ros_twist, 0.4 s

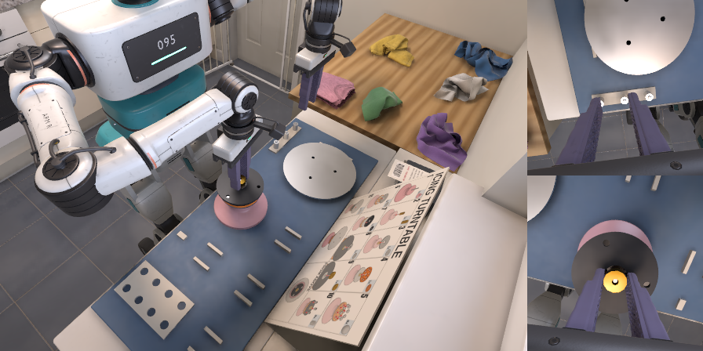R 403 -39 135, 0 0 -100, 19 -98 0, 29. L 380 269 185, 0 0 -100, 6 -100 0, 36. Base. Camera 735 -376 746, -38 49 -78, 76 65 4

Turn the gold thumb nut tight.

right_twist: {linear: {x: 0.000, y: 0.000, z: 0.000}, angular: {x: 0.00, y: 0.00, z: -2.01}}
right_gripper: {position: 0.019}
left_twist: {linear: {x: 0.000, y: 0.000, z: 0.000}, angular: {x: 0.00, y: 0.00, z: 0.00}}
left_gripper: {position: 0.036}
cmd_vel: {linear: {x: 0.000, y: 0.000}, angular: {z: 0.000}}
